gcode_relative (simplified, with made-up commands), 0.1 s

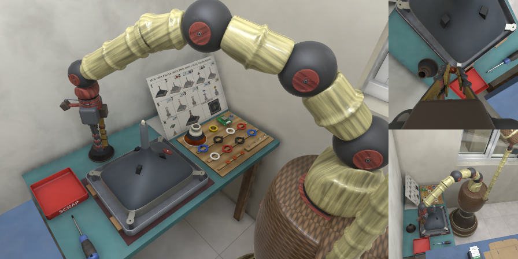R 755 238 173, -1 0 -100, -67 75 0, 18. Base. Camera 81 609 834, 45 -63 -63, -79 -61 5

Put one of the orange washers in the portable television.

G91 G1 X4.7 Y14.5 Z-15.8 A-0.1 B0.0 C-1.4 S15.5
